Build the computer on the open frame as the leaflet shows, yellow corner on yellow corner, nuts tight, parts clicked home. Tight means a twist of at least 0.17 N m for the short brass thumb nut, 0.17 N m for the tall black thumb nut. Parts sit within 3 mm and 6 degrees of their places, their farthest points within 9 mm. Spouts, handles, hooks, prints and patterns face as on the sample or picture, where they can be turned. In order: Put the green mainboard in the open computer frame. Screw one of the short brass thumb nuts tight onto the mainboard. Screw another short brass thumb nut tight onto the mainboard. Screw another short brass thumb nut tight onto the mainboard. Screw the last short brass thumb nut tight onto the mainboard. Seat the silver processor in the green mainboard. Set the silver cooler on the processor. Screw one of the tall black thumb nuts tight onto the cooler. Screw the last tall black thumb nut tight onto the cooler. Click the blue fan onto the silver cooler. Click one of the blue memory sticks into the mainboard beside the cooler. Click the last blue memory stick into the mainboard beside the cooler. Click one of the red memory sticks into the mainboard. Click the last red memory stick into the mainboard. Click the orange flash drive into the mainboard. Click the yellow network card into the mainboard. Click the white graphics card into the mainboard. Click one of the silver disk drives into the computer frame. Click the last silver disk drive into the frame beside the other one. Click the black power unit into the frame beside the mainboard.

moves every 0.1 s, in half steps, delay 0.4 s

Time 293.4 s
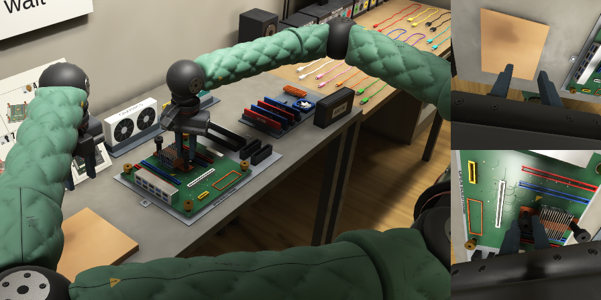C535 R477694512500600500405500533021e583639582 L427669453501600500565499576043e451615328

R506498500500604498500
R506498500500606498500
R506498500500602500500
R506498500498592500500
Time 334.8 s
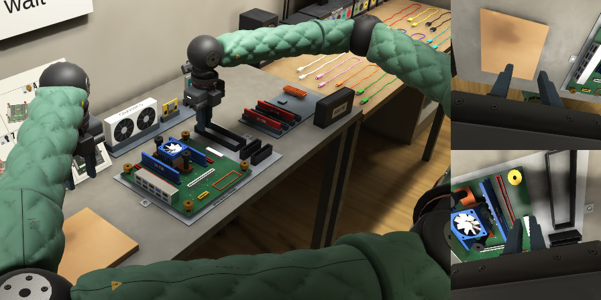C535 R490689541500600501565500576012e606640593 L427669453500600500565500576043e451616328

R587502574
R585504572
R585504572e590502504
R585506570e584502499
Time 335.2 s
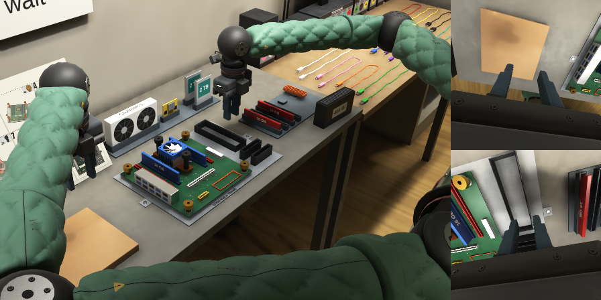C535 R508689557500600500565500576024e628640599 L427669453501600500565499576043e451617328

R581508567500500500500e582500497
R563512553 Le496504512
R543508535e534508497 Le496496512
R522504516
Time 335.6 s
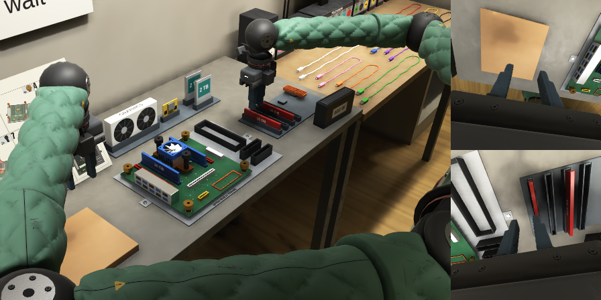C535 R525690572500600500565500576024e651640601 L427669453500600500565500576043e451617328

R508504504
hold
hold
hold
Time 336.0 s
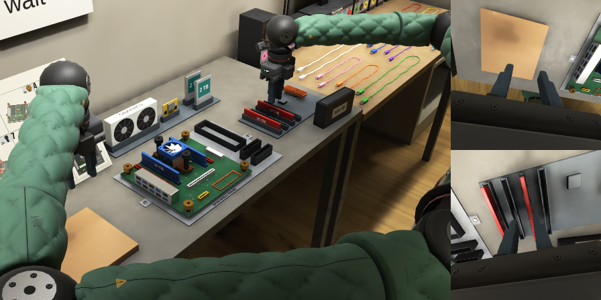C535 R541692586500600500565500576024e667640600 L427668453500600500565500576043e451616328

hold
R502498496
R500498496
hold
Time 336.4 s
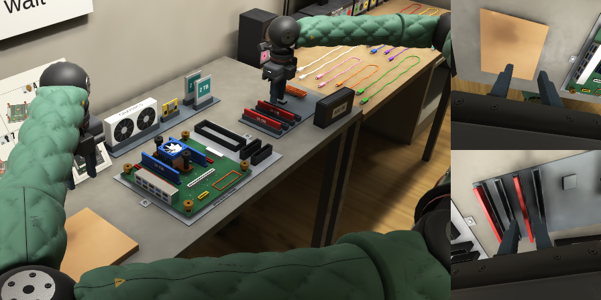C535 R542693587500600500565500576024e668640600 L427669453500600500565500576043e451616328

R500496498
hold
hold
R502516498
R502536498
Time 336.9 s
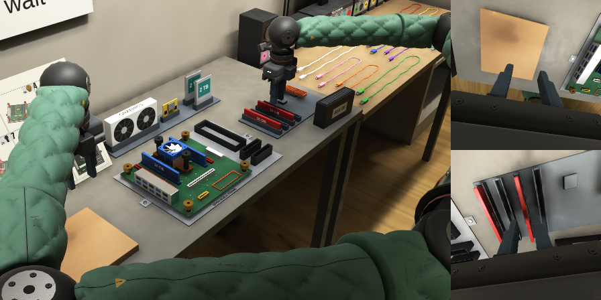C535 R541693587500600500565500576024e668641600 L427669453500600500565500576043e451616328

R500538500
R500530500
R502516498
hold
hold
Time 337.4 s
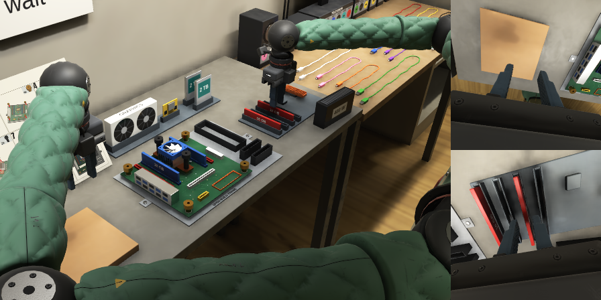C535 R541697586500600500565500576024e668642600 L427669453500600500565500576043e451616328

R500496498500500500476
hold
hold
hold
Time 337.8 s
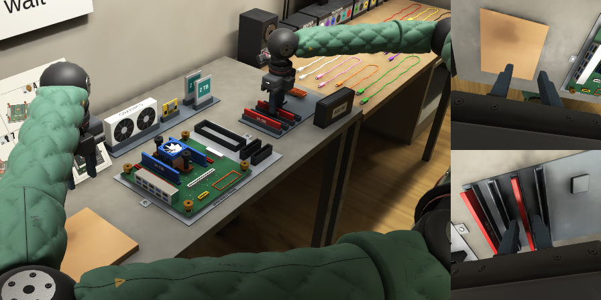C535 R541702587500600500565500576024e668644600 L427669453500600500565500576043e451616328

hold
hold
R502476498
R500454498
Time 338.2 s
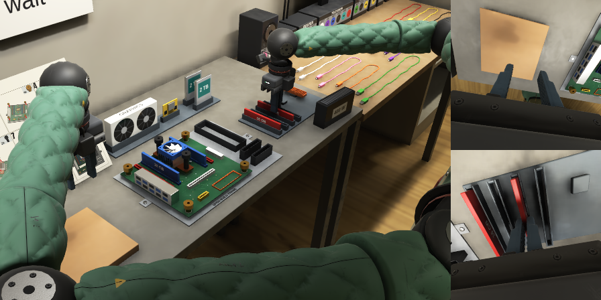C535 R541702587500600500565500576005e667644600 L427669453500600500565500576043e451616328

R494444492
R484444482e468482503
R465446463e446482505 Le496502512
R445450445e420488507
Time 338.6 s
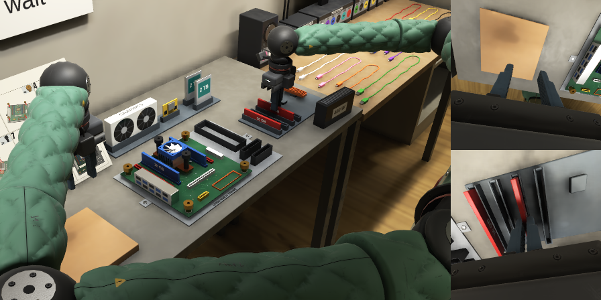C535 R541699587500600500565500576005e667643600 L427669453500600500565500576043e451616328

R433460435e408496504 Le496510516
R427458433e404492502
R429468429e398492498
R429472429e398492496
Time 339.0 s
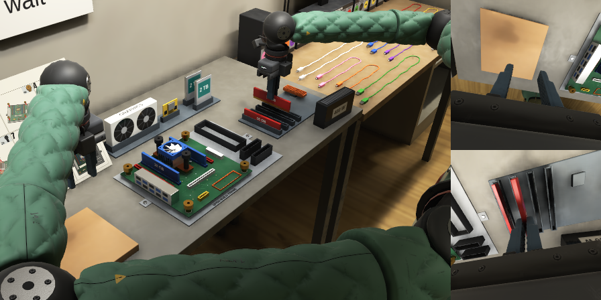C535 R536688581500600500565500576005e663639600 L428669453500600500565500576043e451615328

R429474429e396496490
R427476427e396498486
R427480427e396498482
R429484431e400494478
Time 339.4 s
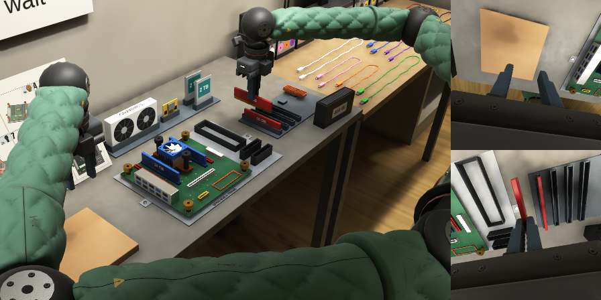C535 R520680566500600500565500576005e644636600 L427669453501600500565500576043e451616328

R427486427
R425486427
R425484429
R427490429
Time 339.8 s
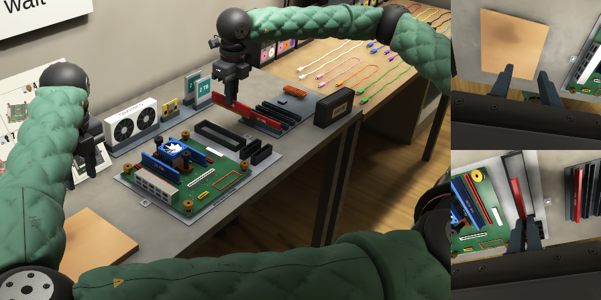C535 R503676550500600500565500576005e623634598 L427669453501600500565500576043e451616328

R427494429
R427498429
R429502429
R429508429
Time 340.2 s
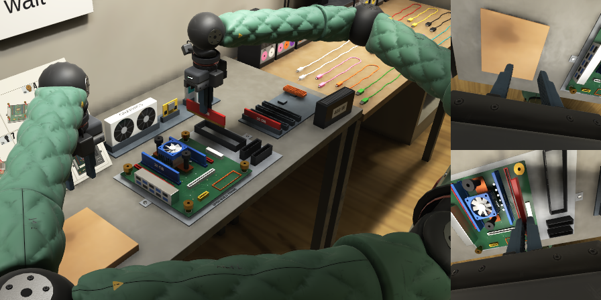C535 R487674534501600500565499576005e602632591 L427669453501600500565499576043e451616328

R431520431e417512447
R437536439e423518447 Le494506516
R455558455
R476576474
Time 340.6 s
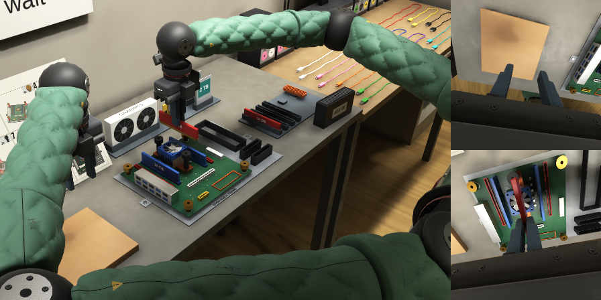C535 R470674518501600500565499576005e582632581 L427669453501600500565500576043e451616328

R490564490498500502500
R500548498
R504528500
hold
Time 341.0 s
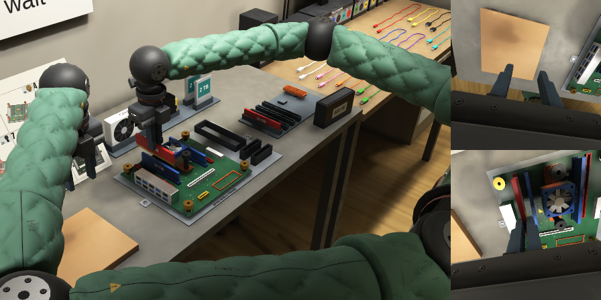C535 R458685506501600500565499576005e567635571 L427669453501600500565499576043e451616328

hold
hold
hold
hold
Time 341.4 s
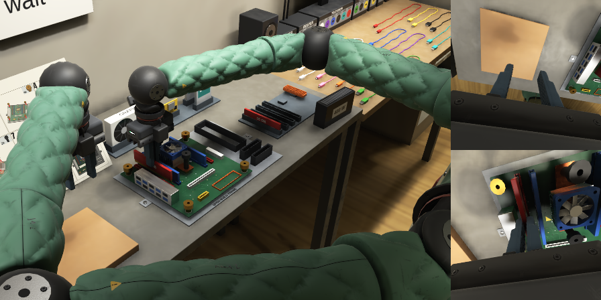C535 R457695505500600500565500576005e566642570 L427669453500600500565500576043e451616328

R506496504
R506496504
hold
hold
hold
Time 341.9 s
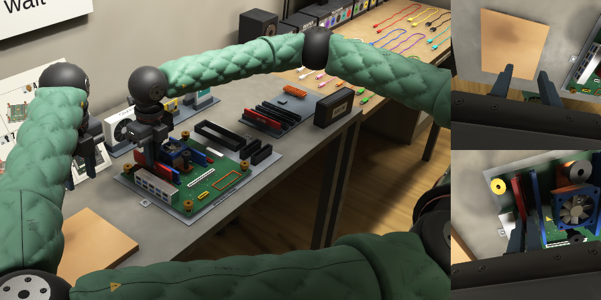C535 R457695505500600500565500576005e566642570 L427669453501600500565499576043e451616328

R502502500
R502506500
R504508500
R504508500502500500500
R502508500
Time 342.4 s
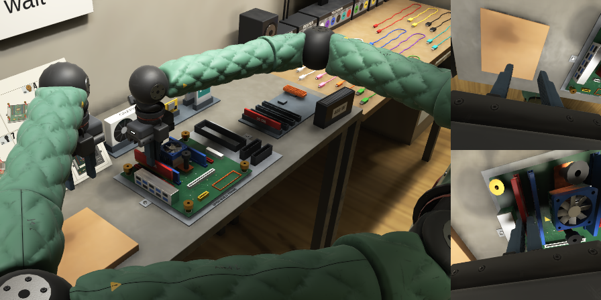C535 R457695505500600500565500576005e566642570 L427669453501600500565499576043e451616328

R502508498
hold
hold
R504500500
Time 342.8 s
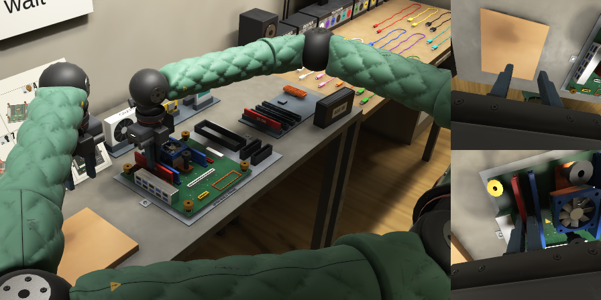C535 R457697506500600500565500576005e566643570 L427669453501600500565500576043e451616328

R504504500
R504508500
R504510500
R504514500
R504518500
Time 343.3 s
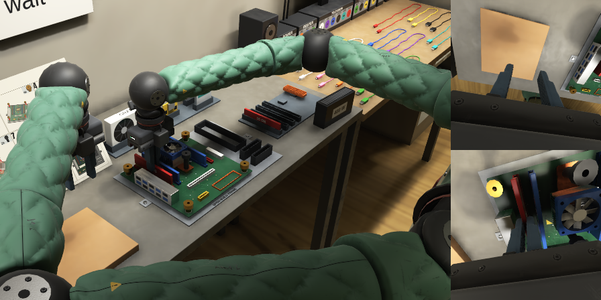C535 R457698505500600501565500576005e566643570 L427669453500600500565499576043e451616328

R504522500
R504524500
R504526500
hold
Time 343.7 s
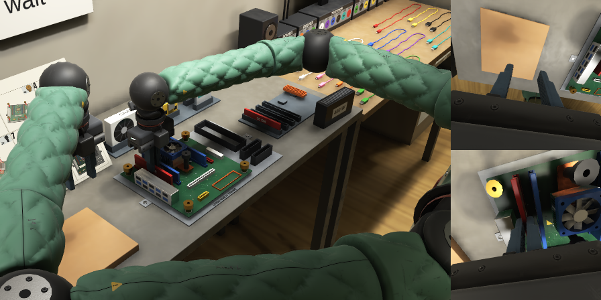C535 R457699505500600501565500576005e566643570 L427669453500600500565500576043e451616328

R504526500
hold
hold
R504510500
